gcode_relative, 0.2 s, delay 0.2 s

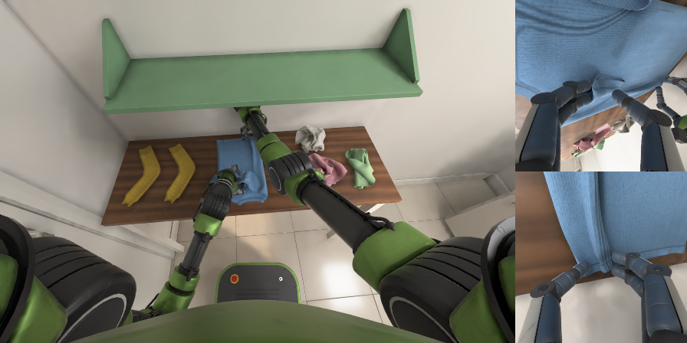R 723 32 831, 12 21 -97, -13 97 20, 30, tips 0 -24 145, 12 23 147, -12 22 146. L 485 72 839, 49 -29 -82, 87 14 47, 29, tips 0 24 145, 12 -22 146, -12 -23 146. Base. Camera 102 1 1531, 52 0 -85, 0 -100 0

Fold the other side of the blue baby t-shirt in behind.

T1 G91 G1 X0.1 Y4.1 Z0.1 A0.4 B-0.4 C0.0 S29.6
T2 G91 G1 X-0.5 Y-0.5 Z0.1 A0.2 B0.6 C-0.5 S28.8
T2 M100 (middle) 0.0 1.1 0.0
